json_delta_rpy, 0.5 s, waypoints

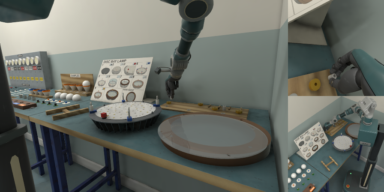R 588 -371 49, 14 -7 -99, 92 39 10, 6, tips 15 36 124, 24 57 125, 7 58 125, -10 40 65, -21 39 59. Base. Camera -351 -407 249, 96 20 -21, 19 -98 -5

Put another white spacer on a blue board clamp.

{"arm": {"position": {"x": -58.6, "y": 78.5, "z": 48.9}, "rotation": {"roll": 0.0, "pitch": 0.0, "yaw": 21.0}, "grip": 0.00, "thumb": {"thumb_x": 0.5, "thumb_y": 9.1, "thumb_z": -2.9}, "index": {"index_x": -0.9, "index_y": -3.5, "index_z": -1.7}, "middle": {"middle_x": -0.8, "middle_y": -4.9, "middle_z": -1.3}, "ring": {"ring_x": 0.1, "ring_y": -0.1, "ring_z": -5.2}, "little": {"little_x": 1.0, "little_y": 1.1, "little_z": -4.8}}}
